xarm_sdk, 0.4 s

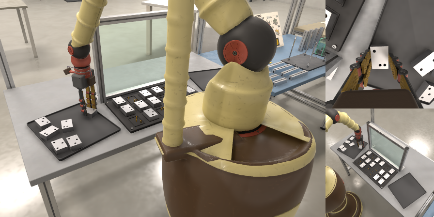R 565 368 36, 0 0 -100, -79 62 0, 42. Base. Camera -433 364 648, 80 -28 -54, -31 -95 4
arm.set_servo_cartesian([564.6, 367.7, 36.1, -180.0, -0.2, -128.1])
arm.set_gripper_position(268)
base.move(0.0, 0.0, 0.0)

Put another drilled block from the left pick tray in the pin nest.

arm.set_servo_cartesian([564.7, 367.8, 35.9, -180.0, -0.1, -128.1])
arm.set_gripper_position(202)
base.move(0.0, 0.1, 0.0)
